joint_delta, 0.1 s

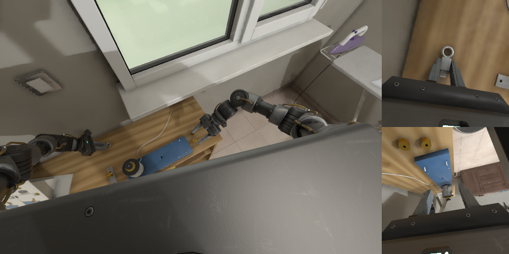R joints 31 34 -54 87 -67 3 12, 387 -117 147, -20 72 -66, -96 -27 0, 60. L joints 51 37 -114 34 -18 39 -142, 509 437 16, 13 -44 -89, -95 -31 1, 21. Torso joints 915. Base. Camera 111 -15 850, 43 -11 -90, -24 -97 0

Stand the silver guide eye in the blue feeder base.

R499501500501500500500500 L532549514641478412504479 B500500500
